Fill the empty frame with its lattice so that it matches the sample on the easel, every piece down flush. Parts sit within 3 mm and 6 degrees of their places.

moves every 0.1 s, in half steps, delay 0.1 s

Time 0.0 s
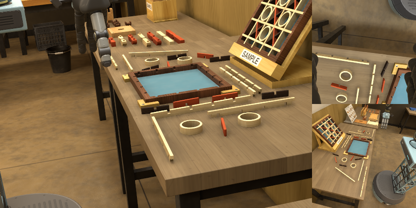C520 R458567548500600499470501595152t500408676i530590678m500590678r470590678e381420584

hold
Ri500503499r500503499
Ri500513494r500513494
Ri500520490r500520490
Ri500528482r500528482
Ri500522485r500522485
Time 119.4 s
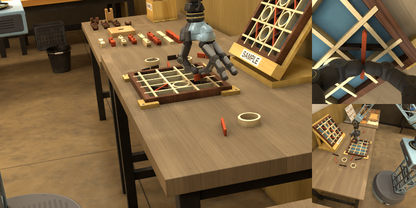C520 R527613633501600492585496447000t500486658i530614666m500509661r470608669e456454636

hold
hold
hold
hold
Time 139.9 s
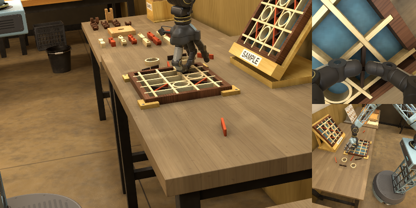C520 R518619672501599511553490584006t500484658i530613667m500513660r470611667e457464619

R521460561498506498500m500503500r500510493e504486535
R534464598498508498500i500505495r500507494e516492568
R544476624498508498500i500503497r500505496e528506591
R544488631498508498500i500503497e532518598
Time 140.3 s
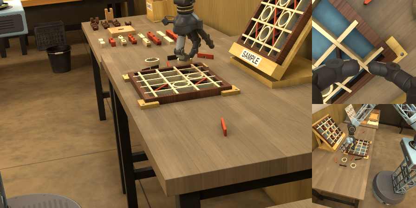C520 R524611687503599510557490582012t500481658i530621660m500517660r470623658e458461626

R545496629498510498500e532526600
R545500629498510498500e529532603
R544506631496508497500i500505496e527542603
R543510626497508495500
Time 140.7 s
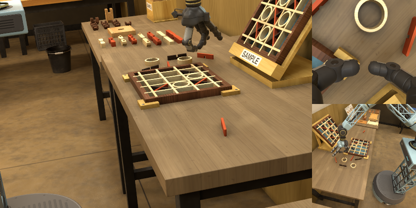C520 R533610713504600508562491578013t500481658i530622660m500517660r470624657e464466646

R538520611499508496500i500503497
R532530591499508496500
R520538555
R510538524500502498500
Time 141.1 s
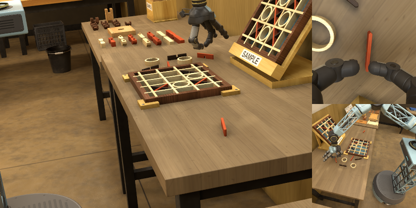C520 R541615735506600506566491575013t500481658i530625657m500517660r470624657e469477666

R504524503
hold
hold
hold
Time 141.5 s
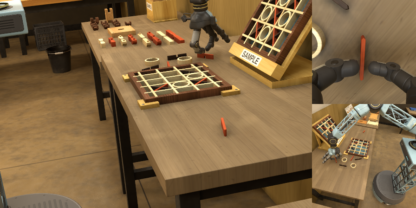C520 R542619737506600506566491574013t500481658i530625657m500517660r470624657e470481669

R498510498t500502500m500498500
R498518500t500505500m500495500
R498516500m500495500
Rt500505500m500494500
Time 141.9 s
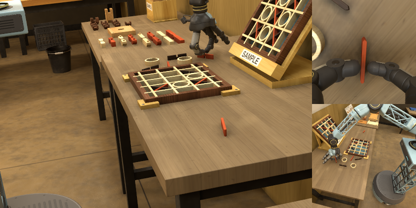C520 R542621737507600507566491574008t500483658i530625657m500514661r470624657e470482669

R500500498t500504500m500494500
Rt500504500m500495500
Rt500504500
Rt500501498i500499501m500497497r500499501
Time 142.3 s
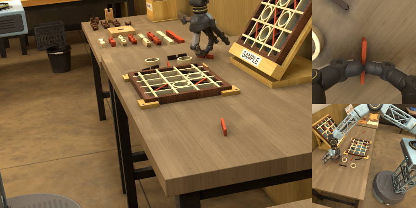C520 R542622737507600507566491574000t500487659i530625657m500510661r470624657e471483670

Ri500493506m500495497r500494505
Rm500495496r500493506
R500496500i500493506r500492506
R500474500i500492506m500497498r500492506
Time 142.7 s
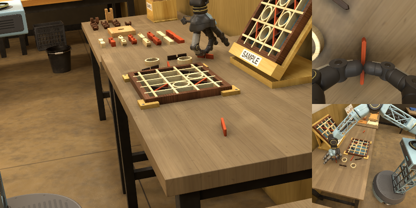C520 R542622737507600507566491574000t500486658i530619661m500509660r470619662e471483670

R497448493i500493505r500493505
R487438461i500494504r500493505e483446458
R478444425i500495503e480436433
R469464394e476438420
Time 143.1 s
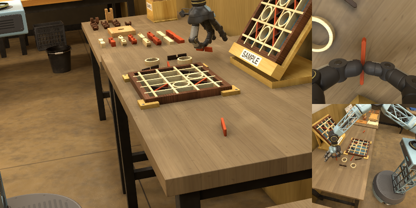C520 R540612732507600506566491574000t500486658i530612667m500509660r470611668e468476666

R465480385i500497502r500498501e476446420
R465494385500506502500e476456424
R468498390500514502500
R472500411502534502500
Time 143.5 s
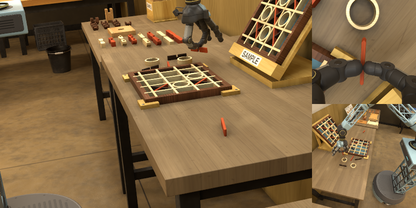C520 R533608708507600507568490572000t500486658i530609669m500509660r470608669e463464650

R480500435502552502500
R484500446502560502500
R483500448502562502500
R484500444502562502500
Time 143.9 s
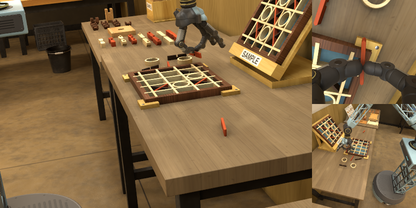C520 R528608694509599506590490543000t500486658i530608669m500509660r470608669e459456646

R484502446502562502500
R483502448502562502500e485478503
R484504446502562500500
R484506446502560500500
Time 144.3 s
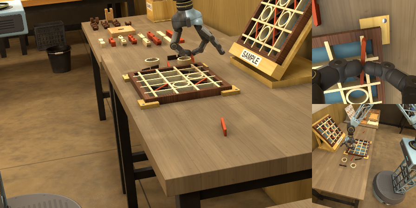C520 R525609683510599504600491499000t500486658i530608669m500509660r470608669e455450648

R483506450502558498500
R484510456502554500500
R487512461502546500500
R493518474500534500500
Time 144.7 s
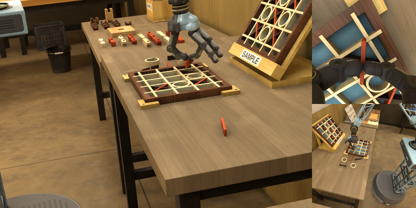C520 R522610673511599502591491459000t500486658i530608669m500509660r470608669e453447650

R496518487500520500500
R498512498
hold
R500500500498500498500
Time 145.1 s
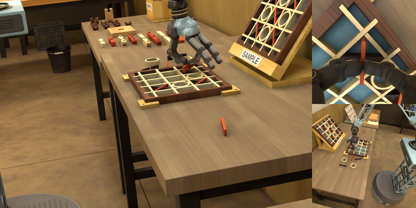C520 R521614670511599501585491447000t500486658i530608669m500509660r470608669e454448652

hold
R500500500500500500500
hold
hold
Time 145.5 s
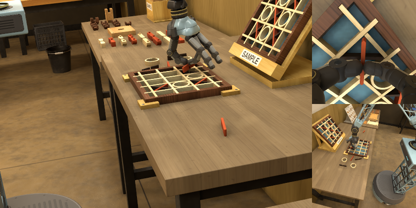C520 R521614670512599501584490447000t500486658i530608669m500509660r470608669e453448653

R500500502
R500504502
R500506500
R500508500
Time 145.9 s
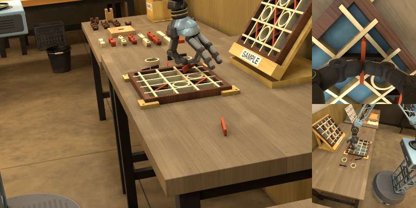C520 R521614670512599501584490447000t500486658i530608669m500509660r470608669e454448653

R500508500
R498506498
R498504498
R498506498
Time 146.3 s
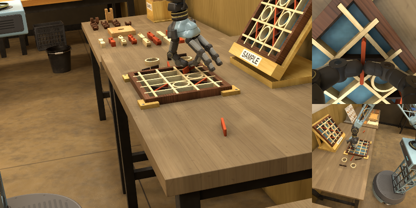C520 R521615670512599501584490447000t500486658i530608669m500509660r470608669e454449653

R500508500
R502510500
R502510500
R502512500500500502500
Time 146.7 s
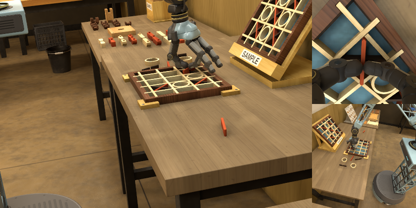C520 R521617670512599501584490447000t500486658i530608669m500509660r470608669e455450653

R502512500
R502508500
hold
hold
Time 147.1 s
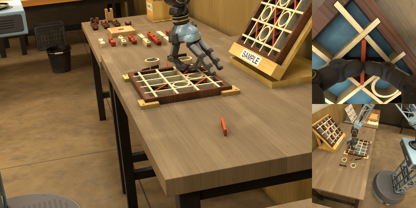C520 R521619670511599500585491447000t500486658i530608669m500509660r470608669e456452653

hold
Rt500501499m500499499
Rt500499500m500501500
R500498500
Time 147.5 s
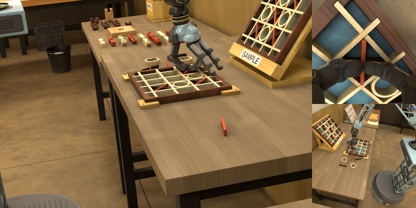C520 R521619670511599500585491447000t500486658i530608669m500509660r470608669e456452653

Rm500501500
R500496500t500498500m500502500
R500494502t500495500i500507495m500506500r500507495
R500482510t500495500i500512492m500507500r500512492
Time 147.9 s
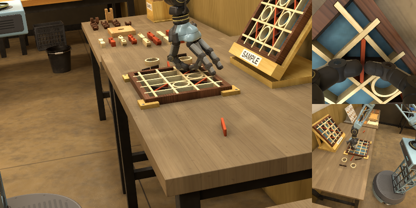C520 R522619670511599500585491447003t500485658i530608669m500511660r470608669e456452653

R501468527498500500500t500497500i500513491r500512491
R505464562498500502500i500509493r500509493
R506470599498500502500i500505496r500504496e492492564
R509484622496500501500i500503497e497504581
